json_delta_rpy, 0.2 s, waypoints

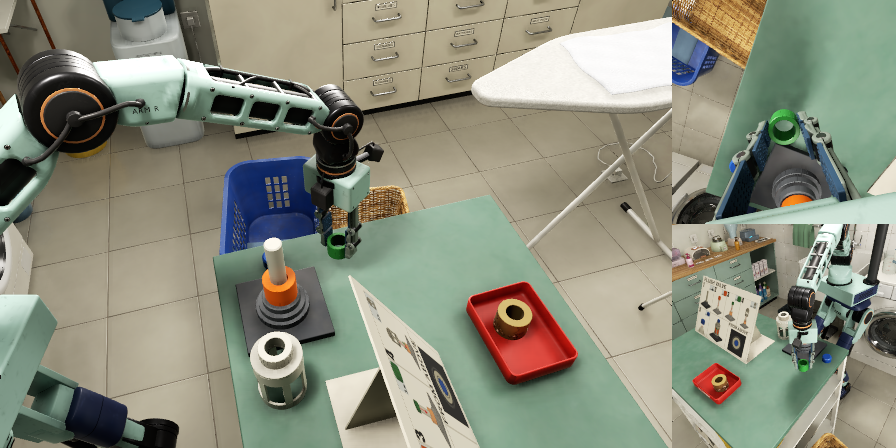R 564 333 915, 0 1 -100, 82 -57 -1, 41. Camera 588 -320 1652, -3 69 -73, 100 2 -2

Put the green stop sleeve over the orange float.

{"arm": {"position": {"x": -4.1, "y": -5.0, "z": 45.3}, "rotation": {"roll": -0.1, "pitch": 0.2, "yaw": 1.5}, "grip": 0.20}}
